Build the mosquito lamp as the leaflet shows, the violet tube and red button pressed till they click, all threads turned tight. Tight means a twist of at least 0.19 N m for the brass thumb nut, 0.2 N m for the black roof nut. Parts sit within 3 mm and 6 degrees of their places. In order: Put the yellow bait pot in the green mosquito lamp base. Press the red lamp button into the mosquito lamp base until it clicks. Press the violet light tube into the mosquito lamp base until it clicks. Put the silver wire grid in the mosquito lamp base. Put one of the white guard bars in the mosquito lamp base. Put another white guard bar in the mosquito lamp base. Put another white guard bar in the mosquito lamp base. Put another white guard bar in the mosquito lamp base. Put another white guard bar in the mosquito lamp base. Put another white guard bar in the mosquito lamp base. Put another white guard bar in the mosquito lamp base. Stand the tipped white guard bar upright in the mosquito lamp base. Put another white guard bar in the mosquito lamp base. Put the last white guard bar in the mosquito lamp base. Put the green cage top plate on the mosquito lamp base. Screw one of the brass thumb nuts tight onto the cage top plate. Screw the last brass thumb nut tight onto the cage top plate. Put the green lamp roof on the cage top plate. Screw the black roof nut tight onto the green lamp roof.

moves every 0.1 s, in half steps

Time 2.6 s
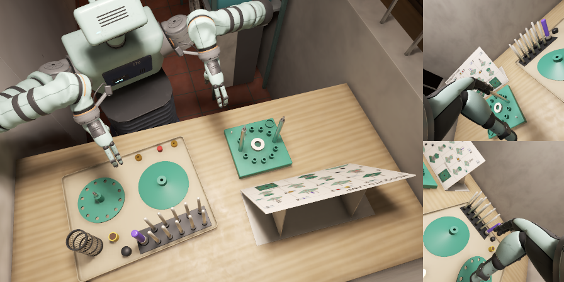C562 R430688347500600500548500412081t513490603i518589604m503590605e348662353 L504686395500600500452500588081t513510603i518411604m503410605e542667466

R499498502 L499496502
R498490503 L498490503e500492504
R497472505498500499500e496474510 L496474507498500499500e493468512
R496454507e494452517 L495454509e488448519
R495444509498500499500e496446518 L495444509498500499500e487440518
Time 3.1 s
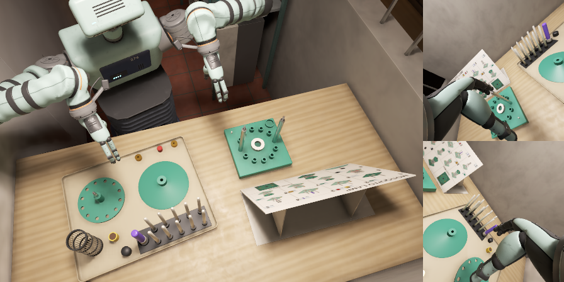C562 R430680348500600499548499412081t513490603i518589604m503590605e347655355 L503678396501600499452501588081t513510603i518411604m503410605e540660469

R497444505e497446517 L497444505e487442513
R500454500e499450513 L498454499e489448510
R501460498e499452513 L502458497e490450508
R501462498e499454513 L501460498e490452508
R501464498e500458512 L500464500e491456506
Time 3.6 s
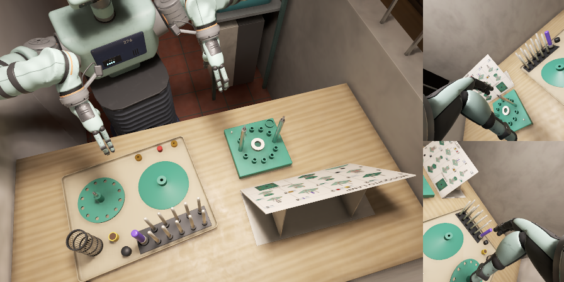C562 R430668348500600499548499412081t513490603i518589604m503590605e345641360 L503666395501600499452501588081t513510603i518411604m503410605e537644473

R501472498500500500500e499462509 L499472497500500500500e492462505
R499488497502500501500e500474504 L501488498502500501500e496472502
R499498497 L501500498
hold
hold
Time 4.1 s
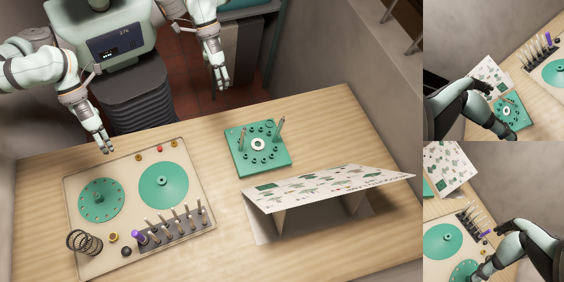C562 R430667347500600500548500412081t513490603i518589604m503590605e345635361 L504665395500600501452500588081t513510603i518411604m503410605e536638474

hold
R497494505
B501504500
B503514500
B506527500
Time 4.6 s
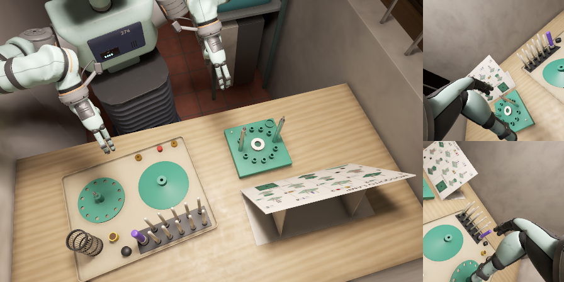C562 R432666347501600500548500412081t513490603i518589604m503590605e348635362 L506664395501600500452500588081t513510603i518411604m503410605e538638474

L513500506 B508539500
B511548500
B512555500
B513559501
B513560501
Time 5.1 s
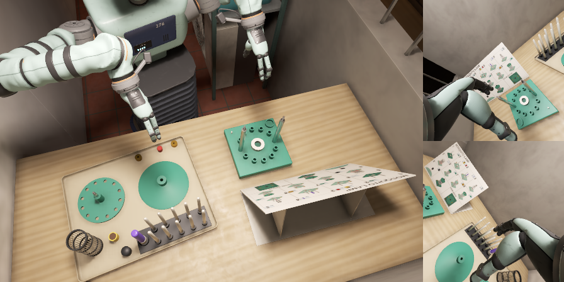C562 R463666356500600500548500412081t513490603i518589604m503590605e375635370 L537664404500600500451500587081t513510603i518411604m503410605e565638483

B513557500
B512552500
B510546500
B508536500
B505524500
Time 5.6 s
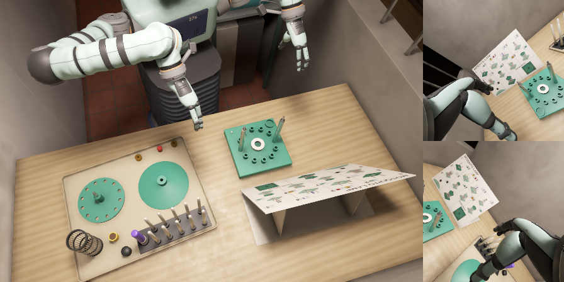C562 R489666364499600500548500412081t513490603i518589604m503590605e401635378 L562665412500600500452500588081t513510603i518411604m503410605e591638490

B502512501
hold
hold
hold
hold
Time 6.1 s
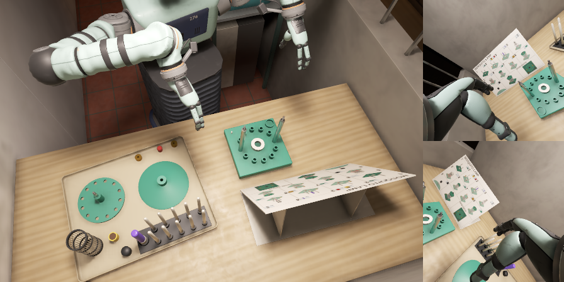C562 R488666364500600500548500412081t513490603i518589604m503590605e404635378 L562664412501600500451500587081t513510603i518411604m503410605e594638491

hold
hold
hold
hold
hold
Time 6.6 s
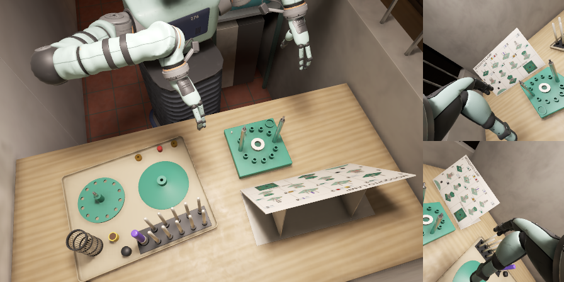C562 R489666364500600500548500413081t513490603i518589604m503590605e404635378 L563664412500600500451500587081t513510603i518411604m503410605e594638491

hold
E490500
E470500
E453500
E452500
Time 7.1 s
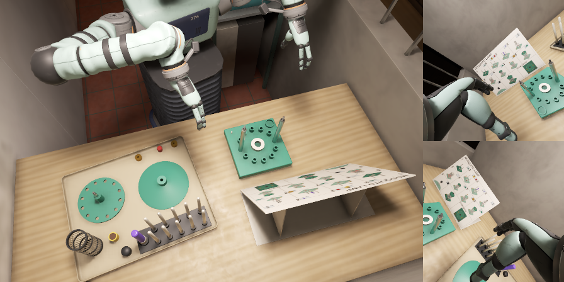C562 R489666364500600500548500413081t513490603i518589604m503590605e404635378 L563664412500600500451500587081t513510603i518411604m503410605e594638491

hold
hold
hold
hold
hold
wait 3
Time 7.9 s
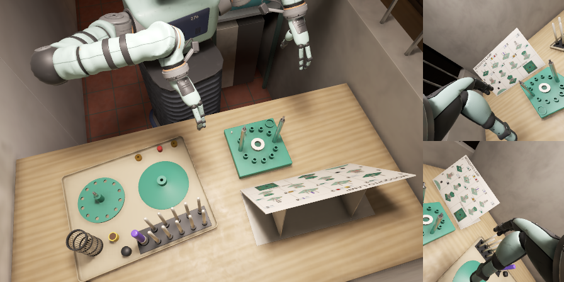C562 R489666364500600500548500413081t513490603i518589604m503590605e404635378 L563664412500600500451500587081t513510603i518411604m503410605e594638491

R501500504503502497500
R508502507509504493500
R513506511518506485500e501508496
R519510518527510478500e498512495
R525510524537516473500e498516493
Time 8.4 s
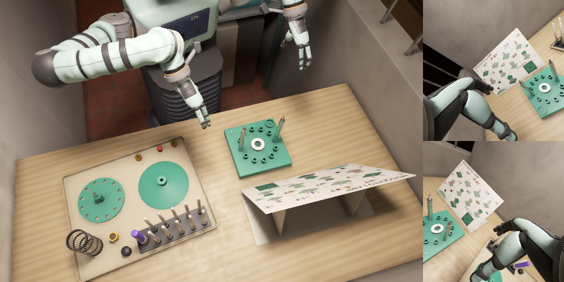C562 R494668368514598517543509410081t513490603i518589604m503590605e404637378 L563664412500600500451500587081t513510603i518411604m503410605e594638491

R533508527548520468500e499520491
R538504529556526463500e495526490
R542494530568534459500e495528490
R543482528582540455500e493534489
R546468521594548453500e491534490
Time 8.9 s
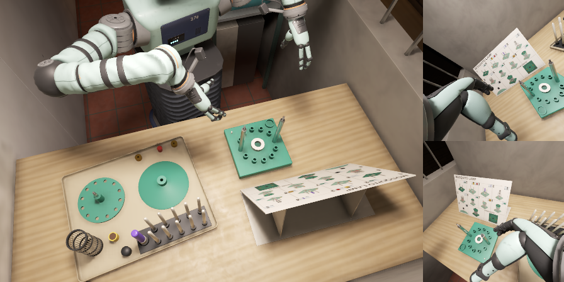C562 R507666377557558558527554420081t513490603i518589604m503590605e402643375 L563664412500600500451500587081t513510603i518411604m503410605e594638491

R544456507606554453500e493534491
R539442486618560456500e491540490
R530436460631564456500e486542491
R517434430643566456500e488544493
R502440401654566458500e485546495
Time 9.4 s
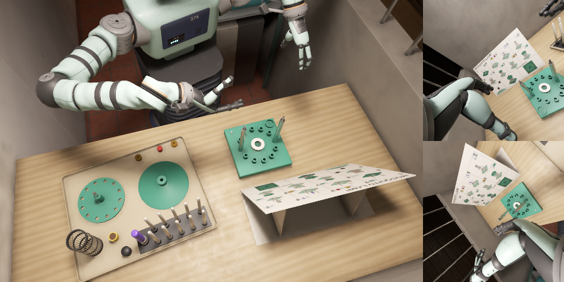C562 R517647364591465520535594506081t513490603i518589604m503590605e399653373 L563664412500600500451500587081t513510603i518411604m503410605e594638491

R482458374662562457500e482546498
R462482352668562452500
R440506336670562447500
R415526324663564438500
R387530319647572430500
